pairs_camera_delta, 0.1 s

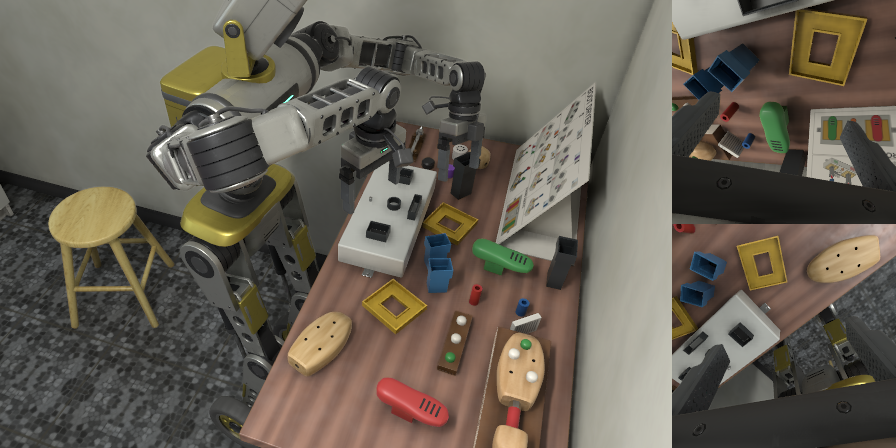R 65 -60 1053, 1 71 70, -73 49 -48, 106. L 282 -126 1332, 1 91 42, 72 -30 62, 110. Base. Camera 1037, -1 -71 -70

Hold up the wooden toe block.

R: position x=-28 y=+38 z=-26 rotation rx=-0.4 ry=+7.1 rz=+7.7 | L: position x=+0 y=+0 z=+0 rotation rx=+0.1 ry=+0.0 rz=+0.0 | base forward=+0 left=+0 turn_left=+0.0
